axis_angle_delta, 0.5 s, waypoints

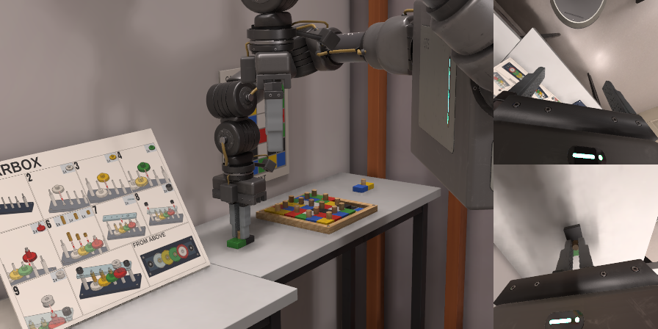R 444 -397 28, 0 1 -100, -79 61 0, 12. L 382 64 330, 0 0 -100, 0 100 0, 110. Base. Camera 415 1119 539, 1 -97 -23, -100 0 -3

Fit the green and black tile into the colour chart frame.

right position: -1.1 -1.0 4.0; rotation: -0.92 0.39 0.04 0.4; gripper: 0.0
left position: 0.0 0.0 0.0
base: 0.0 0.0 0.0
